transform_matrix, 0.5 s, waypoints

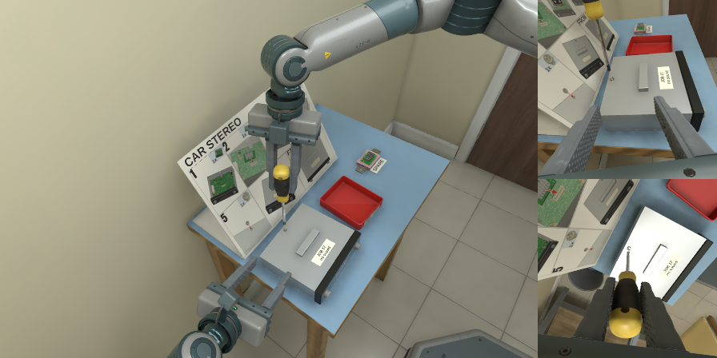R 685 33 224, -7 22 -97, -96 -28 1, 32. L 639 169 102, 10 -88 -47, -99 -11 0, 70. Base. Camera 406 423 815, 40 -50 -77, -82 -56 -7
right matrix: 0.268 -0.961 -0.074 0.685 -0.935 -0.277 0.220 0.033 -0.232 0.010 -0.973 0.224; gripper: 0.032
left matrix: 0.051 -0.994 0.099 0.639 -0.467 -0.111 -0.877 0.169 0.883 -0.002 -0.470 0.102; gripper: 0.070
base: 0.000 0.000 0.000

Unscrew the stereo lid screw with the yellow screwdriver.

right matrix: 0.288 -0.953 -0.096 0.685 -0.926 -0.303 0.227 0.034 -0.245 0.023 -0.969 0.203; gripper: 0.023
left matrix: 0.051 -0.994 0.099 0.639 -0.468 -0.111 -0.876 0.169 0.882 -0.002 -0.471 0.102
